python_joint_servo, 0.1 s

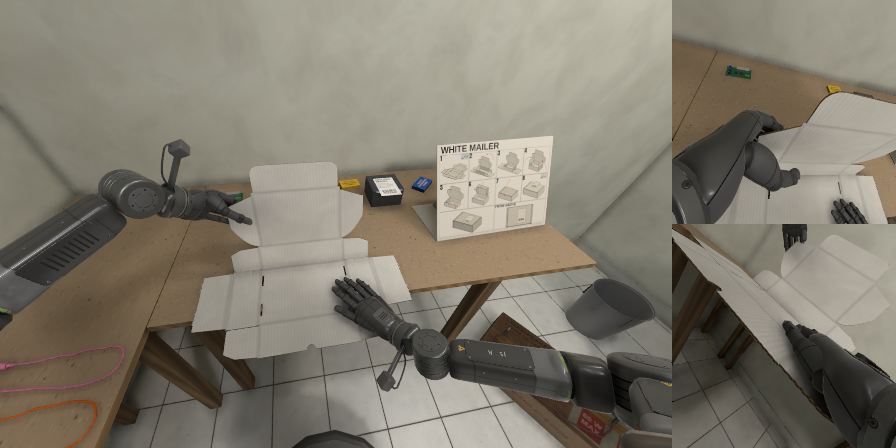R joints 30 56 -74 115 -38 -29 89, 415 -126 723, 44 26 -86, 73 46 51, 30, tips 57 103 75, 27 143 97, 5 153 102, -17 145 97, -40 122 86. L joints 74 45 -63 92 77 -56 77, 592 121 970, -4 -78 -63, -93 -20 31, 50, tips 15 -14 124, 20 -79 125, 5 -80 125, -13 -81 122, -27 -82 109. Torso joints 254. Base. Head -10 38. Camera 113 -14 1350, 73 -13 -67, -17 -99 1
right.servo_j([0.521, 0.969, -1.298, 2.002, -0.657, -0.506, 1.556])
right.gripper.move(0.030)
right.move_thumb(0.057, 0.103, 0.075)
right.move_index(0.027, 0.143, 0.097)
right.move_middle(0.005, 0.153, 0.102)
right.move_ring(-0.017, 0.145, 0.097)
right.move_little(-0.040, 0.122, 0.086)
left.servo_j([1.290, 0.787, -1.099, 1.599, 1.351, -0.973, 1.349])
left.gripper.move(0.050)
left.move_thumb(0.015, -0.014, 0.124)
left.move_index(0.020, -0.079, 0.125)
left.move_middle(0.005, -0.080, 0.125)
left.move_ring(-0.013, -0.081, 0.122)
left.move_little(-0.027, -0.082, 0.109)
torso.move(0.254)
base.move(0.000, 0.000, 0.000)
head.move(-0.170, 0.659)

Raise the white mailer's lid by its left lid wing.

right.servo_j([0.552, 0.965, -1.334, 1.992, -0.583, -0.522, 1.519])
right.gripper.move(0.014)
right.move_thumb(0.056, 0.103, 0.075)
right.move_index(0.026, 0.137, 0.103)
right.move_middle(0.005, 0.146, 0.109)
right.move_ring(-0.018, 0.140, 0.103)
right.move_little(-0.040, 0.121, 0.088)
left.servo_j([1.286, 0.858, -1.095, 1.722, 1.364, -0.982, 1.183])
left.gripper.move(0.049)
left.move_index(0.021, -0.080, 0.126)
left.move_middle(0.004, -0.079, 0.125)
left.move_ring(-0.013, -0.079, 0.122)
left.move_little(-0.027, -0.081, 0.109)
head.move(-0.169, 0.659)
